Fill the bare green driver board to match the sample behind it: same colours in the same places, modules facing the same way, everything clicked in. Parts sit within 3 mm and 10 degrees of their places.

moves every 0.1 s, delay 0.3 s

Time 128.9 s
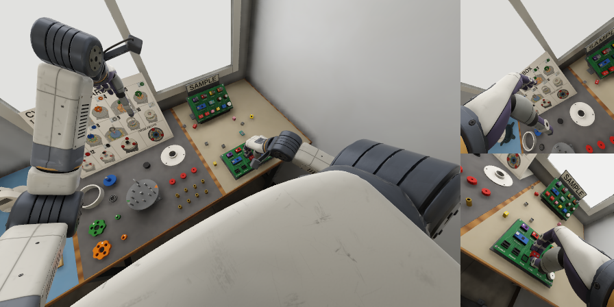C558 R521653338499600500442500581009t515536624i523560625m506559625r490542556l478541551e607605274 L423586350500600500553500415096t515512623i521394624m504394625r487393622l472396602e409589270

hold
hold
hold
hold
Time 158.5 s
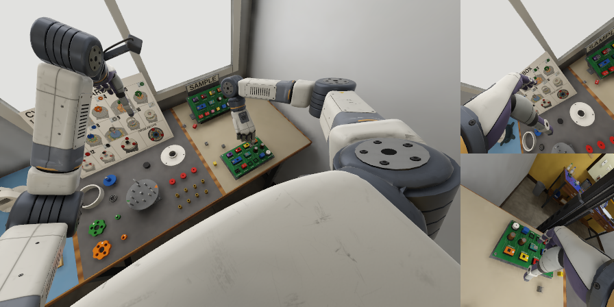C558 R517649362500600500539500408049t515503627i515590625m506544575r490540566l479539559e569579343 L423586350500600500553500415096t515512623i521394624m504394625r487393622l472396602e409589270

R485500501500526501500t500511500i500488500
R485500501500526501500t500512500i500490500
R485500502500526500500t500511500i500495500e506500498
R485500502500525500500t500510500i500497500
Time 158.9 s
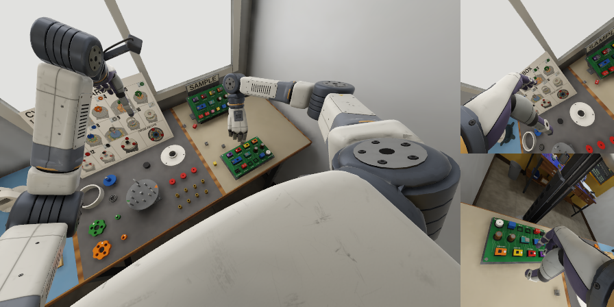C558 R511649362500600500506500400035t515509624i515574625m506544575r490540566l479539559e569581343 L423586350500600500553500415096t515512623i521394624m504394625r487393622l472396602e409589270

R485500502501526500500t500510500
R484500501501526501500t501502499i501494499m500500499r500501499
R485500500500526501500t500503500i500499500m500500499r500501500
R485500500500526501500t500503499i500497499
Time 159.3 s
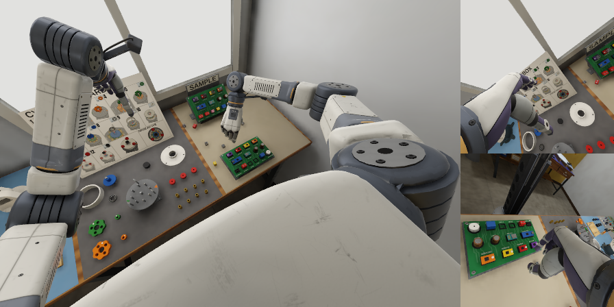C558 R505649363501600500471500404018t515522624i515567625m506544574r490540566l479539559e571581342 L423586350500600500553500415096t515512623i521394624m504394625r487393622l472396602e409589270

R485501501500525500500t500508499i500494499m500500498r500500498l500501498
R484503501500525500500t500501500i499500500m500500501r500499500l500501500
R485507501500525501500t500503499i500497499m500500499r500500499l500500499
R488514501500522501500t500498501i500505501m500500502r500500501l500500501e507503495
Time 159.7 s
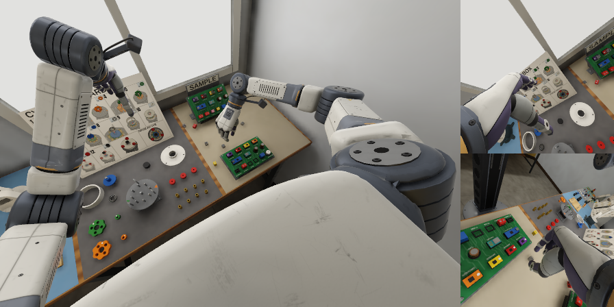C558 R499649363500600500439500421011t515527624i515563625m506544573r490541566l479539559e574583340 L423586350500600500553500415096t515512623i521394624m504394625r487393622l472396602e409589270

R491519501501516500500m500500501
R494520501501510500500
R497516500i499502500
R499509500
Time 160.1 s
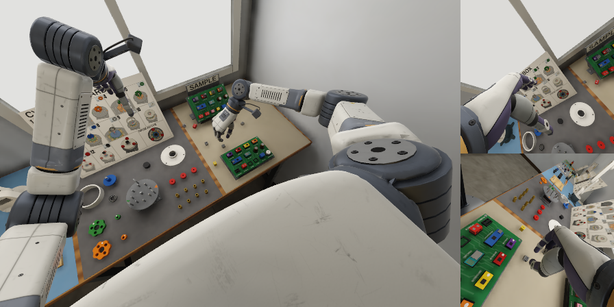C558 R493653364500600499417500444009t515529624i516563625m506543574r490540565l478539559e577584338 L423586350500600500553500415096t515512623i521394624m504394625r487393622l472396602e409589270

R500503500500500500500
hold
hold
R500500500
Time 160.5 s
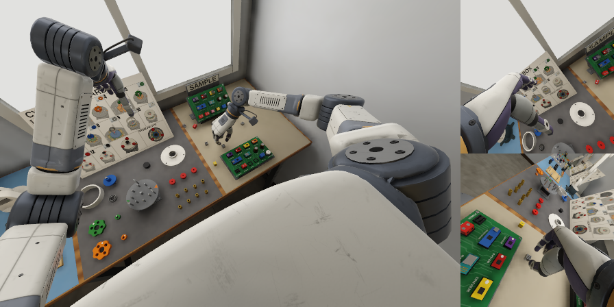C558 R492658364500600500414500450012t515528624i515565625m506544574r490540566l478539559e577586337 L423586350500600500553500415096t515512623i521394624m504394625r487393622l472396602e409589270

R500505500
R500514499500501500500
R500519499
R500517499
R500512500
R500507500
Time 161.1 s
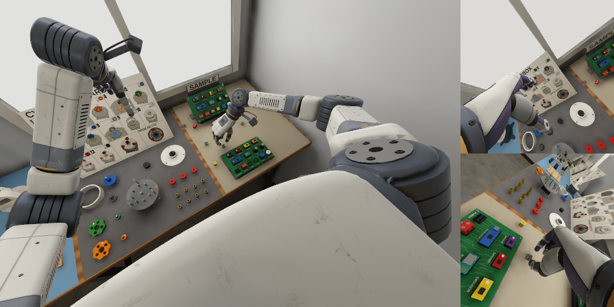C558 R492660364500600500413500450012t515528624i515566625m506544574r490540566l478539559e576587337 L423586350500600500553500415096t515512623i521394624m504394625r487393622l472396602e409589270

R500503500t500505500i500496500
hold
Rt500505500i501496500
Rt500505500i501495500
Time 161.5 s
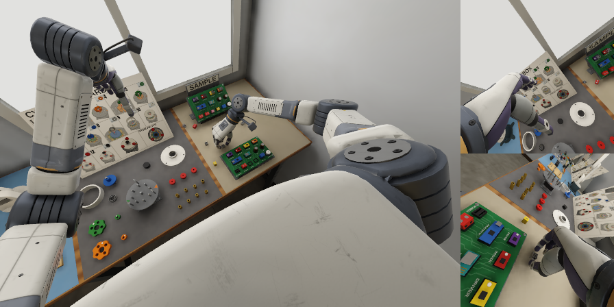C558 R492666363500600500413500450012t515528624i515566625m506544574r490540566l478539559e574590336 L423586350500600500553500415096t515512623i521394624m504394625r487393622l472396602e409589270

Rt500504500
Rt500501500i500499500
Rt500505498i500496498m500500499
Rt501510497i501491497m500500497r500500497l501500498
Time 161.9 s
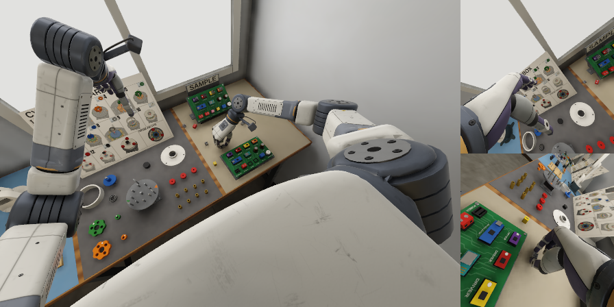C558 R492666363500600500413500450004t515533625i516561625m506543574r490540566l478539559e574590336 L423586350500600500553500415096t515512623i521394624m504394625r487393622l472396602e409589270

Rt501513496i502488496
Rt501512496m500500497r500500497l501501497
R500496500t501512496i502488496m500500497r500500497
R500488500m500500497l500500498
R500478500500502500500m500500497r500500497l500500498
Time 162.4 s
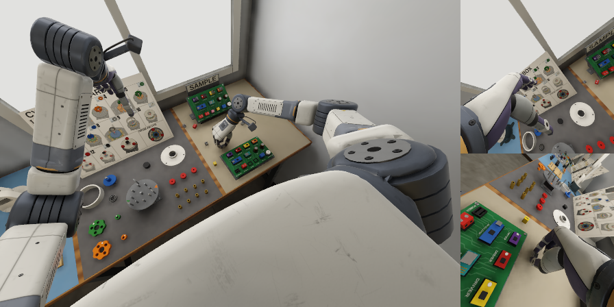C558 R492666363500600500413500450001t515535624i516560625m506544572r490540564l479539558e574590336 L423586350500600500553500415096t515512623i521394624m504394625r487393622l472396602e409589270

R500469499500504500500
R502468497500510500500m500500497r500501497l500501498
R504472494500519500500e527481497
R506483491500528500500m500500497r500501498l500501498e531481493
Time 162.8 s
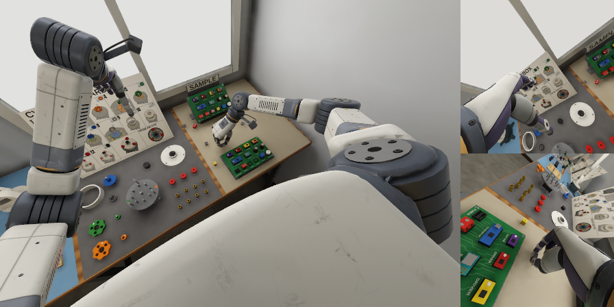C558 R492662363500600500413500451001t515536624i516559625m506544568r490540561l479540555e576588336 L423586350500600500553500415096t515512623i521394624m504394625r487393622l472396602e409589270

R507492489500535500500
R507498487500539500500m500501498r500501498l500501498e529491485
R506500486500539501500e525503480
R506500486500538501500e520516475
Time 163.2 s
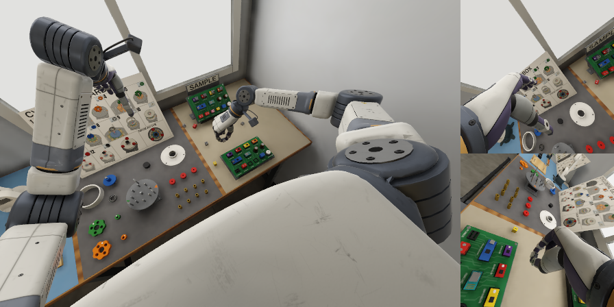C558 R494651362501600500404501473001t515536624i516559625m507544565r490541558l478541553e586581335 L423586350500600500553500415096t515512623i521394624m504394625r487393622l472396602e409589270

R506500487500539500500m500500499r499502499e515523473
R507501488500541500500e509525475
R507503489500541500500
R507507490501538500500
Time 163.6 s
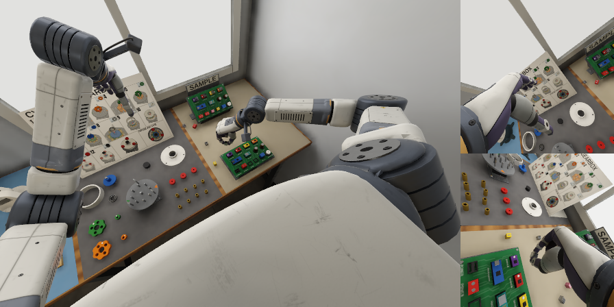C558 R496650357500600500402500518001t515536624i516559625m507545564r490542556l478542551e596581328 L423586350500600500553500415096t515512623i521394624m504394625r487393622l472396602e409589270

R505512492501531500500
R504515494501523500500
R502514497500513499500
R501510499500506499500
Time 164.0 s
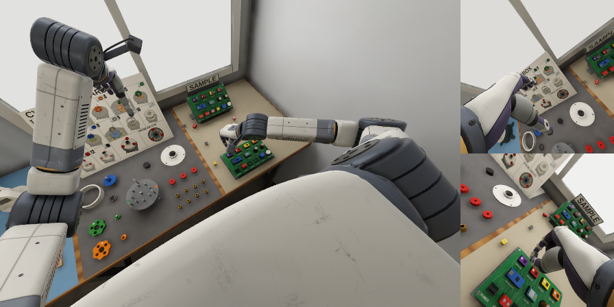C558 R499651351500600500430500571001t515536624i516559625m507545563r490543555l478542551e598592318 L423586350500600500553500415096t515512623i521394624m504394625r487393622l472396602e409589270

hold
hold
hold
R500502500500503500500
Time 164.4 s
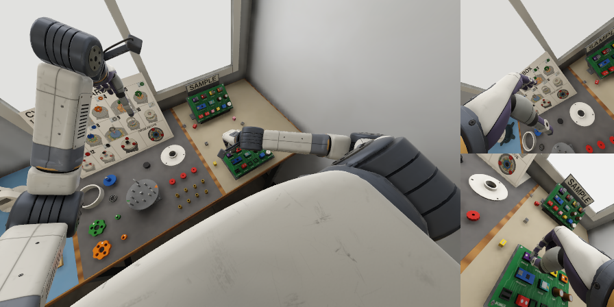C558 R500656350500600500447500585001t515536624i516559625m507545563r490543555l478542551e596599314 L423586350500600500553500415096t515512623i521394624m504394625r487393622l472396602e409589270

R500503500500506500500
R500504500
R500503500
R500503500
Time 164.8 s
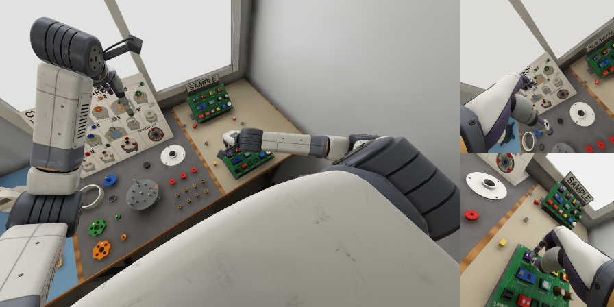C558 R500657350500600500448500586001t515536624i516559625m507545563r490543555l478542551e595599313 L423586350500600500553500415096t515512623i521394624m504394625r487393622l472396602e409589270

R500503500
hold
R500501500
R500501500
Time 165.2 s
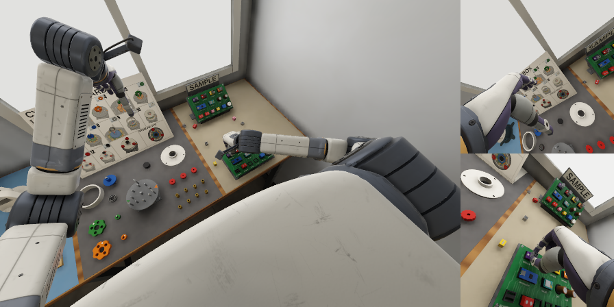C558 R500658350500600500452500588001t515536624i516559625m507545563r490543555l478542551e594601312 L423586350500600500553500415096t515512623i521394624m504394625r487393622l472396602e409589270

hold
hold
R500503500t503519493i503481493m500500501r500499501l501499501
R500506500t504527488i505473488
R499508500t504528487i505473487
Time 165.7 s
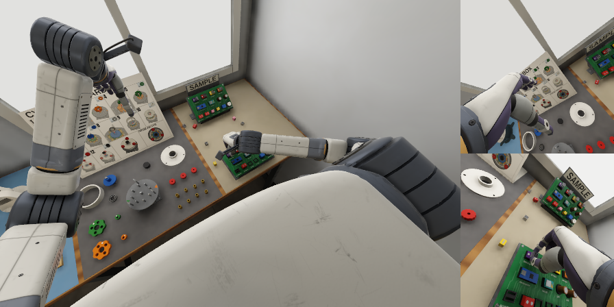C558 R500659350500600500452500588002t515535624i516559625m507545563r490543555l478542551e594601312 L423586350500600500553500415096t515512623i521394624m504394625r487393622l472396602e409589270

R500511501m500500499r500501500
R500512501r500501499l500501499
R500512501
R500512501
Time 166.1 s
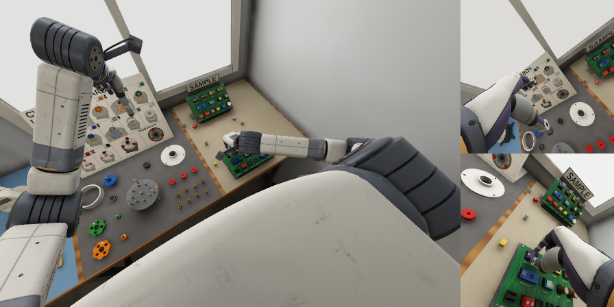C558 R500659350499600501452499588001t515536624i516558625m507545563r490542557l478541551e594602312 L423586350500600500553500415096t515512623i521394624m504394625r487393622l472396602e409589270

R500510501
R501506500
R501502500
R501499500
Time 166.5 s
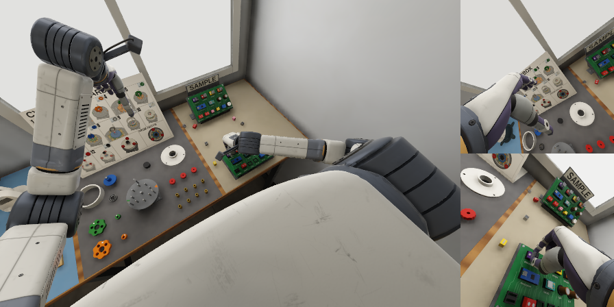C558 R500660351499600501452499588001t514534624i516557624m507545562r490543556l478542551e594602312 L423586350500600500553500415096t515512623i521394624m504394625r487393622l472396602e409589270

R501496499
hold
R500497499
hold
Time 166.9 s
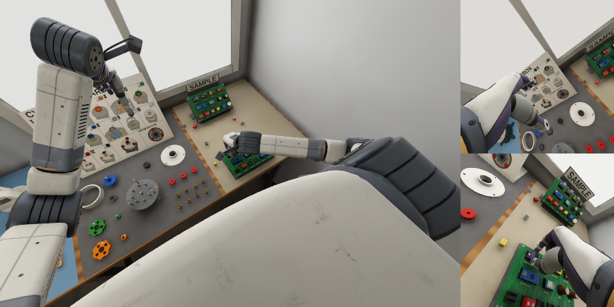C558 R500660350500600500452500588001t515534624i516557624m507545562r490543556l478542551e594602312 L423586350500600500553500415096t515512623i521394624m504394625r487393622l472396602e409589270

hold
R500499500t503524490i504478490
Rt502517494i503484494
R500500499t501506498i501495498
Rt500499500i499501500
Rt500497500i499503500
Rt500497500i499503500
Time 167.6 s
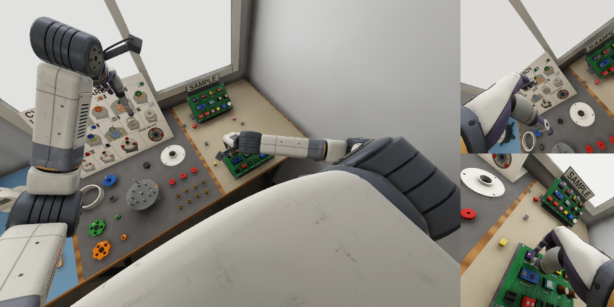C558 R500659350500600500452500588001t515535624i517558625m507545562r490543556l478542551e594602311 L423586350500600500553500415096t515512623i521394624m504394625r487393622l472396602e409589270

R500500500i500502500
R500499500
R500495500t500499500m500499505r500498504l500498503
R501490501i499501500m500499504r500499504l500499503
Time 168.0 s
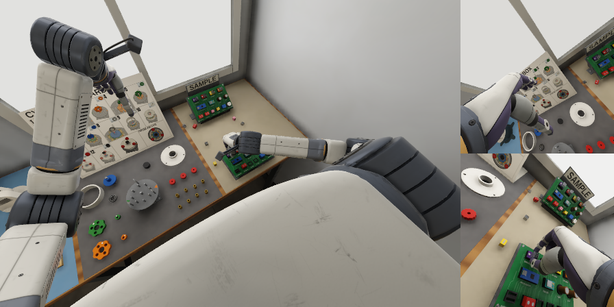C558 R500659350500600500452500588005t515532624i516560625m507545562r490543556l478542551e594602311 L423586350500600500553500415096t515512623i521394624m504394625r487393622l472396602e409589270

R501485504i499501500m500499507r500498507l501498506
R503482508500499500500t500497500i499503500r500500504l501499502
R506482520500496500500r500500503l501498503
R511485533500493500500i500502500m500500502r500500502l501499503
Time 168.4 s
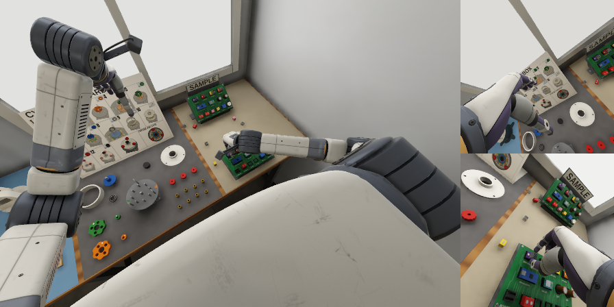C558 R500657350500600500452500588007t515530624i516562625m507544566r490542559l478541553e594601312 L423586350500600500553500415096t515512623i521394624m504394625r487393622l472396602e409589270

R515492544500491500500m500500502r500500502l500500504
R517497550500490500500m499500502r500500502l500500502
R518500553500490500500m499500502
R517500554500489500500m500500502r500499501
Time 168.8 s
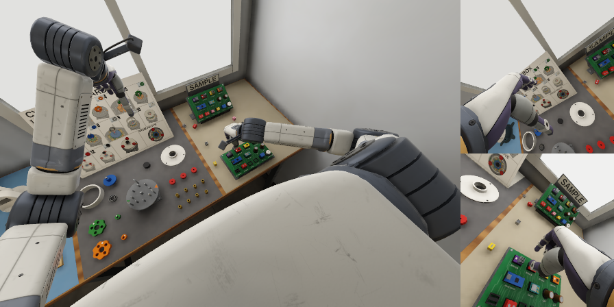C558 R503651357500600500447500585011t514528624i515565625m507543570r490541563l479539557e597595316 L423586350500600500553500415096t515512623i521394624m504394625r487393622l472396602e409589270

R518502554500489500500r500499501
R517506552500490501500m500501501
R515512544500492501500
R511517534500493500500
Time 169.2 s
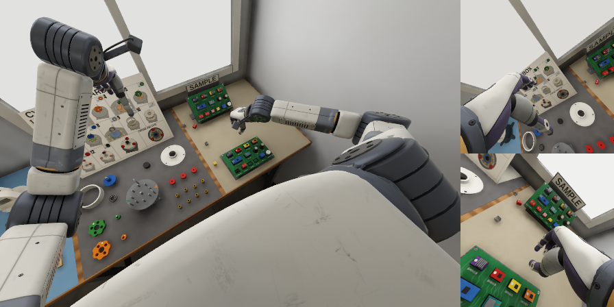C558 R509650377500600500436500577012t514528624i515566625m506543573r490541565l479539559e598587322 L423586350500600500553500415096t515512623i521394624m504394625r487393622l472396602e409589270

R507517521501495500500
R504514509
R501508502
hold
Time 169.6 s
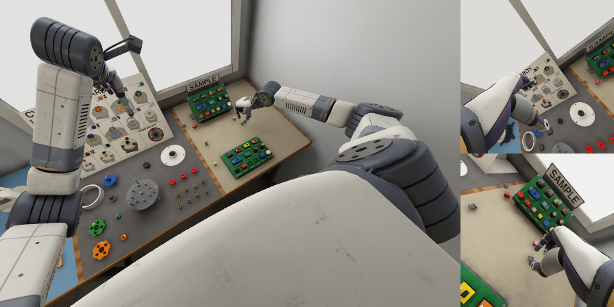C558 R515654395500600499427500568012t514528624i515566625m506544574r490540566l479539559e593586327 L423586350500600500553500415096t515512623i521394624m504394625r487393622l472396602e409589270

hold
hold
R500509501
R500517501500501500500
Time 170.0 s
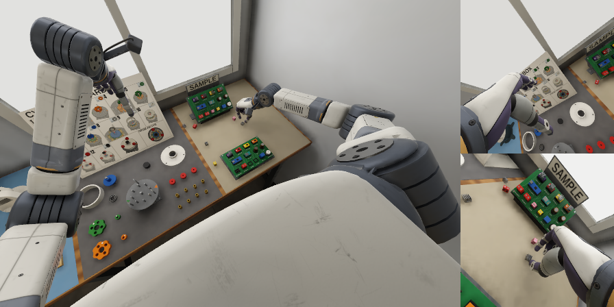C558 R516658398500600500426500567012t514528624i515566625m506544574r490540566l479539559e591587327 L423586350500600500553500415096t515512623i521394624m504394625r487393622l472396602e409589270

R500519500
R501514500
R501509500
R500505500t501504500i500496500
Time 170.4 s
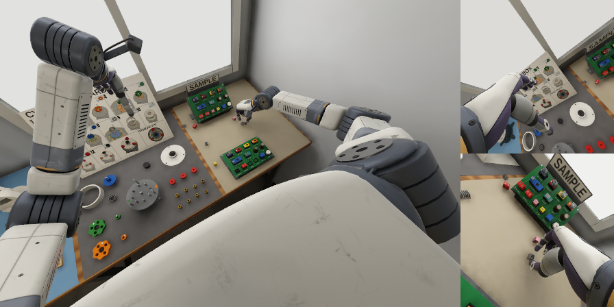C558 R516662398500600500426500567012t514528624i515566625m506544574r490540566l479539559e590589327 L423586350500600500553500415096t515512623i521394624m504394625r487393622l472396602e409589270

R499502500
Rt500504500i500496500
Rt500503500i500496500
Rt500503500i500496500
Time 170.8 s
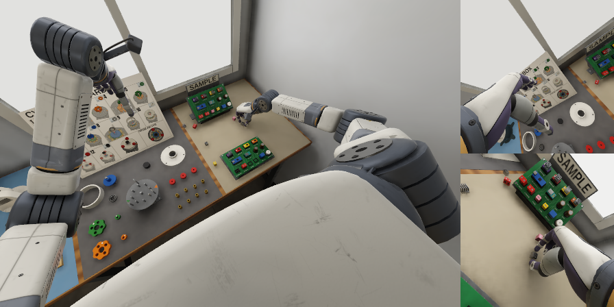C558 R516666398500600500426500567009t515529624i515564625m506544574r490540566l479539559e589591327 L423586350500600500553500415096t515512623i521394624m504394625r487393622l472396602e409589270

Rt500503500i500496500
Rt500501500i500499500
Rt500503499i501496499
Rt501508498i502491497m500500497r500500497l500501498
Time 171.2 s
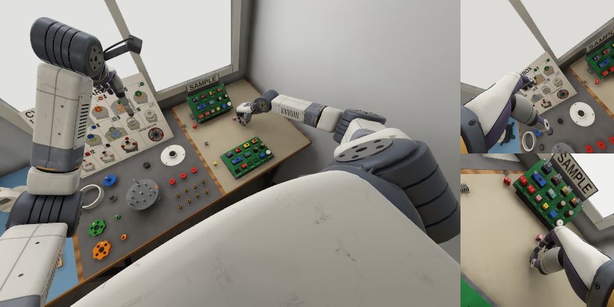C558 R516666398500600500426500567004t515533624i516560626m506544574r490540566l479539559e589591327 L423586350500600500553500415096t515512623i521394624m504394625r487393622l472396602e409589270

Rt501512496i502487495l501500497
R501499500m500500497r500500497l501501497
R500492500t501512496m500500497r500500497l501501497
R500484499m500500497r500500497
R501473496500501500500m500500497r500500497l500500498
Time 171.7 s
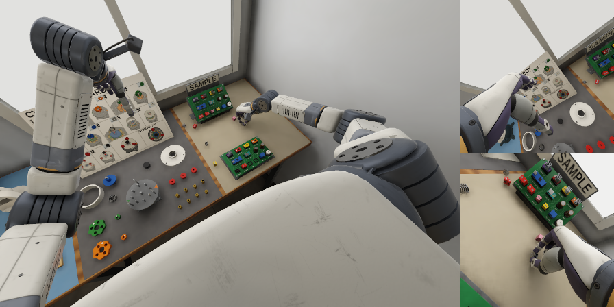C558 R516666398500600500426500567002t515534624i516558625m506544572r490540564l478539558e589591327 L423586350500600500553500415096t515512623i521394624m504394625r487393622l472396602e409589270

R504467491500503500500m500500497r500500497l500500498e518479500
R510469478500506500500
R516477464500509500500i502489496m500500497r500501498l500501498
R522490451499512500500
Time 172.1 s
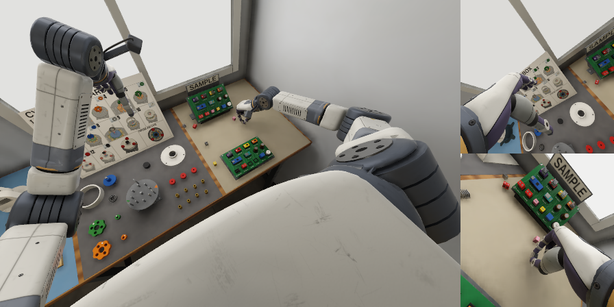C558 R516660398500600500426500568002t515534624i516558625m506544568r490540560l479540554e591588327 L423586350500600500553500415096t515512623i521394624m504394625r487393622l472396602e409589270

R524500446499514500500m500500497r500501498
R521509451499512500500
R516514461500510500500m500501498r499501499l500501499
R509514478500506500500
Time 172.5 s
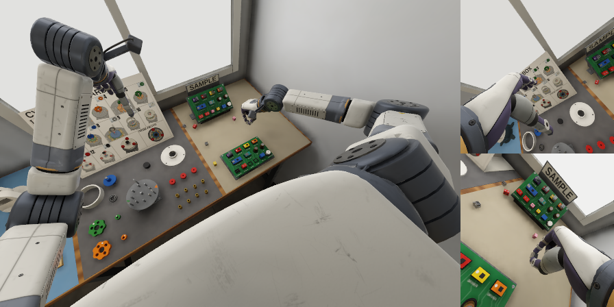C558 R522651385500600501435499576002t515534624i516558625m506544565r490541558l479541552e604578322 L423586350500600500553500415096t515512623i521394624m504394625r487393622l472396602e409589270

R504512489499503500500
R501507497r500502499
hold
hold
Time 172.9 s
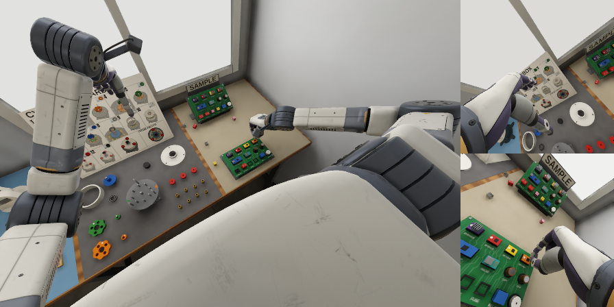C558 R529655369500600501446499584002t515534624i516558625m506545563r490542556l478542551e611573316 L423586350500600500553500415096t515512623i521394624m504394625r487393622l472396602e409589270

hold
R500501500500505500500
R500502501500509500500
R500503500
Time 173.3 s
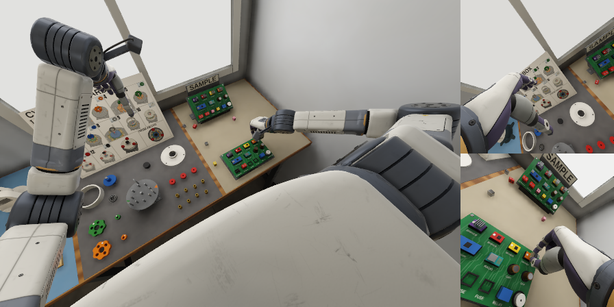C558 R529657368500600500447500585002t515534624i516558625m507545562r490543556l478542551e611574315 L423586350500600500553500415096t515512623i521394624m504394625r487393622l472396602e409589270

R500503500
R500503500
R500503500
hold
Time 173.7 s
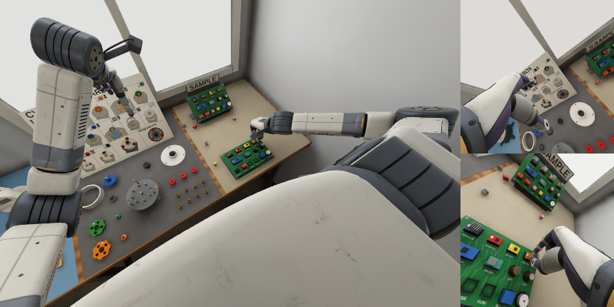C558 R529657368500600500453500588002t515534624i516558625m507545562r490543556l478542551e611576314 L423586350500600500553500415096t515512623i521394624m504394625r487393622l472396602e409589270

R500502500t502512496
hold
hold
hold
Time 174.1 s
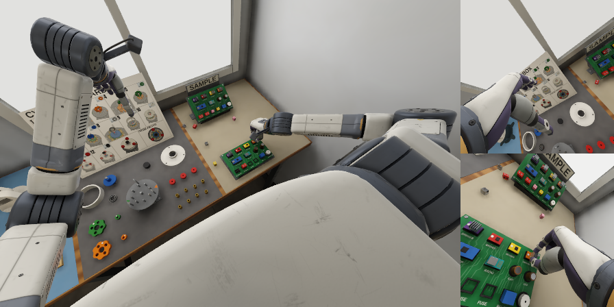C558 R530659368500600500453500588002t515534624i516558625m507545562r490543556l478542551e610577314 L423586350500600500553500415096t515512623i521394624m504394625r487393622l472396602e409589270

R500503501t503519493i503482493m500500501r500500501
R500505501t504527488i505474488
R500508501t504528488
R500511501
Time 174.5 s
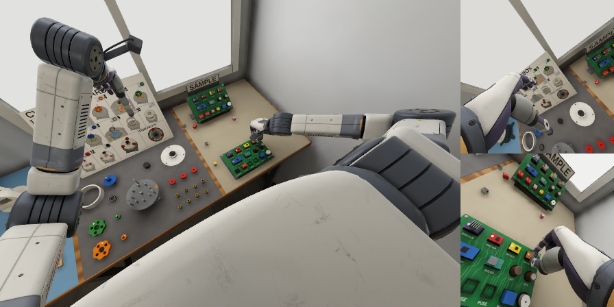C558 R529659368500600500453500588002t515534624i516558625m507545562r490543556l478542551e610577314 L423586350500600500553500415096t515512623i521394624m504394625r487393622l472396602e409589270

R500512501r500500499
R500513501m500500499
Rt503528488i505474487
hold
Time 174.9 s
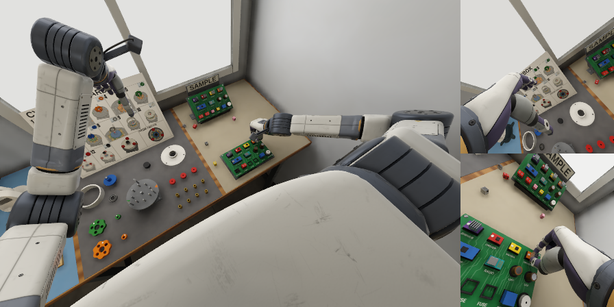C558 R529660369500600500453499588001t515535624i516557625m507545563r490543557l478542551e610578315 L423586350500600500553500415096t515512623i521394624m504394625r487393622l472396602e409589270

R501506500
R501502500
R501499500
R500496499
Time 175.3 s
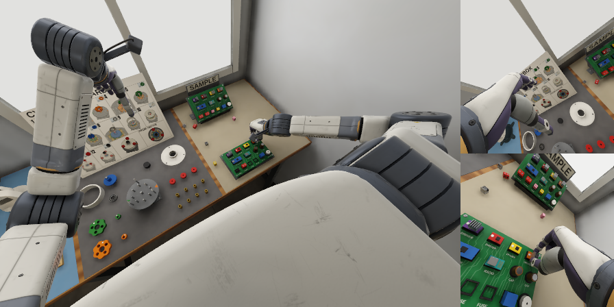C558 R529660369500600501453499588002t515533624i516556624m507545562r490543556l478542551e610579315 L423586350500600500553500415096t515512623i521394624m504394625r487393622l472396602e409589271

hold
hold
R500497500
hold
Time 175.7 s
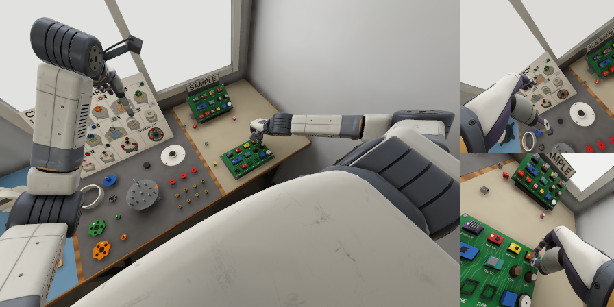C558 R530659368500600500453500588002t515534624i517556624m507545562r490543556l478542551e610578314 L423586350500600500553500415096t515512623i521394624m504394625r487393622l472396602e409589269

hold
R500498500t503524491i504478490
R500499500t501517494i502485494
Rt500506498i501495498
Rt500499500i500501500
Rt500497500i500503500
Rt500497500i500503500
hold
